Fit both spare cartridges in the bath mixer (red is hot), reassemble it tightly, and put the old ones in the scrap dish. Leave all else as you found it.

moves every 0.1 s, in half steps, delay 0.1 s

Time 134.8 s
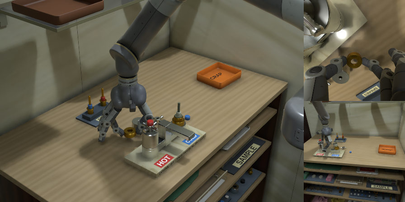C530 R483700546501600499401501487034t500470675i530594676m500527678r470595676e537557510

R485526496
R493514497t500514496m500478492
R498506500t500505499m500492498
Rt500499500m500501500
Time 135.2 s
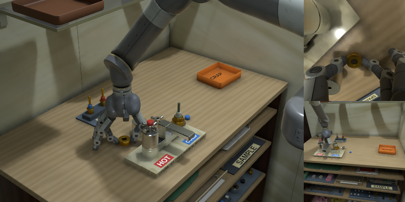C530 R479707546501600500401500488034t500470675i530594676m500527678r470595676e535564510

Rt500498500m500502500
R500502500t500497500m500503500
Rt500496500m500504500
Rt500495500i500514493m500506500r500514492
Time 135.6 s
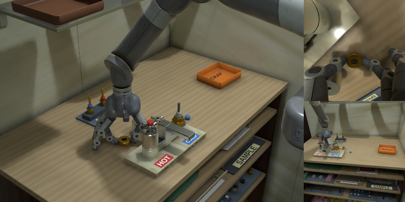C530 R479707546500600500401500488040t500467676i530594676m500530678r470595676e535564510

Rt500494500i500517491m500506500r500519489
Rt500494500i500520488m500505500r500523485
R502488500504502501500i500517488m500504500r500517488
R506468499508502501500t500499501i500514489m500502501r500512491
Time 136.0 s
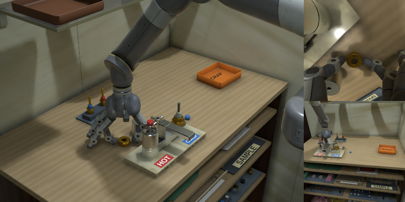C530 R479707546500600500401500488050t500462675i530613666m500535678r470616664e535564510

R520440501516502502500t500510501m500490501
R539420503525504503500t500511500m500489500
R557412502533506503500t500513500m500487500
R570416506537506503500t500510497i500499501m500486495r500499501
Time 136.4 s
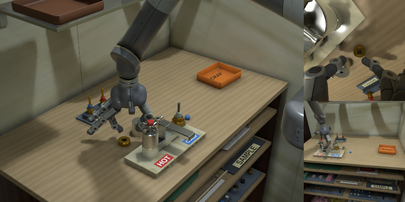C530 R485693547498599515400499491036t500469676i530624657m500528678r470625657e535549502

R574428508537506503500t500501500i500501500m500499500r500500499
R574442508535506503500t500504499m500495499r500499500
R574450508533506503500t500515495i500495504m500479492r500498502
R580452509533508503500t500502501i500499500m500500501r500503497
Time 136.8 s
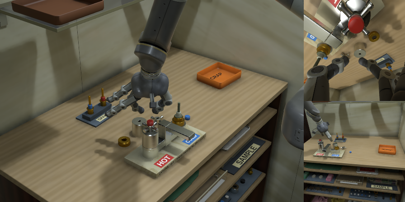C530 R501678549495592540400496495021t500475675i530625657m500520677r470620661e534533479

R585454512533506503500t500508498i500497502m500490497r500503498
R583464512531504504500t500494503i500503497m500512505r500505496
R574474512527504502500m500509503
R552490511518504501500r500502498
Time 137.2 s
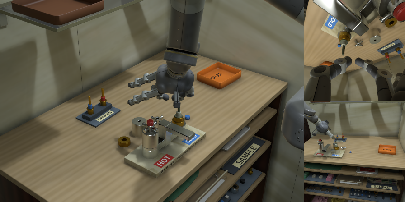C530 R519669551493581559400493498011t500480675i530623658m500514676r470624658e531533455

R529502508512502500500r500501499
R515506504t500499500i500501500r500502498
hold
hold
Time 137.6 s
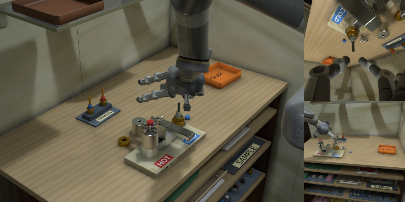C530 R525669553493576564400492498022t500476676i530626656m500521678r470623659e528539446

R500500502
hold
R500500502
hold
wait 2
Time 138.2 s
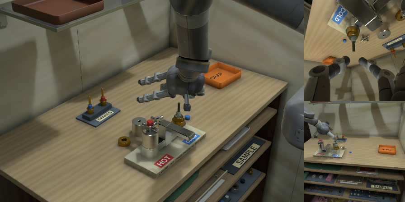C530 R525669553493576564400493498022t500476676i530625657m500521678r470623659e528540446

R500516500
R500532500
R500548500
R500556500
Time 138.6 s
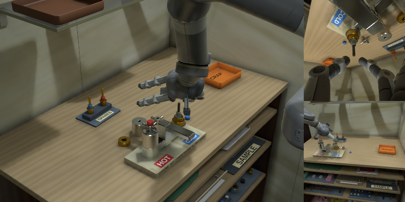C530 R525673553493576564400493499022t500476676i530625657m500521678r470623659e526543446

R500552500
R500542500
R502526500
R500514500t500504500m500496500r500502498
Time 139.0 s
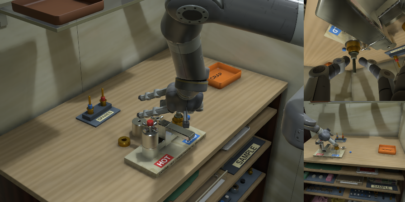C530 R525684553494576565400493499022t500476676i530625657m500521678r470623659e522554447

R500506498t500505500m500495500
Rm500495500
R500500500t500505500m500495500
Rt500499500m500498500
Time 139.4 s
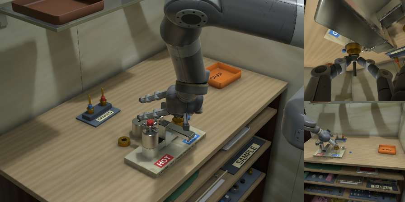C530 R525685553493576565400493498013t500480676i530625657m500517678r470622660e521556447

Rt500512495i500498502m500481492r500501499
Rt500525488i500495505m500463479r500498502
Rt500535480i500491507m500452466r500494505
Ri500491507m500453467r500492506
Ri500492506m500452467r500492506
Ri500492505r500494504
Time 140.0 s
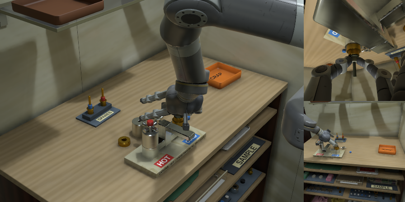C530 R525685553493576564400493499008t500483675i530616664m500514677r470615665e521556447

Rt500533482i500492505r500498501
R500494498i500492505
R500488498i500492505r500502498
R500484500i500492505
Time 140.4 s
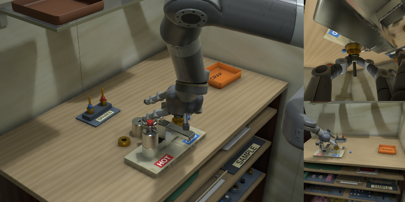C530 R525685553493576564400493498008t500483675i530606671m500514677r470604673e521555447

R500480500i500493504
R502476500
R502466498
R502458498
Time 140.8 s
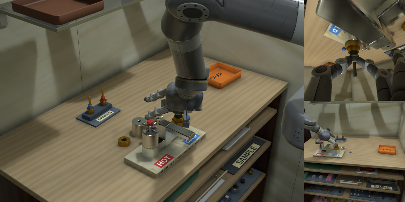C530 R525681553493576564400493498008t500483675i530598675m500514677r470602674e523551447

R505454509
R512454529
R524464553500498500500
R534482582500496500500
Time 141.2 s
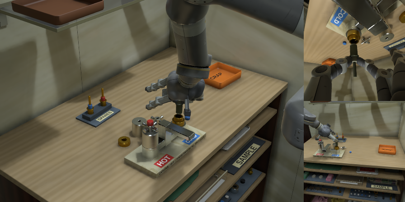C530 R526673556493576565400492498008t500483675i530598675m500515677r470602674e526543449

R538492600498494500500
R541494603498494500500
R540496599500494500500
R540500597500494500500
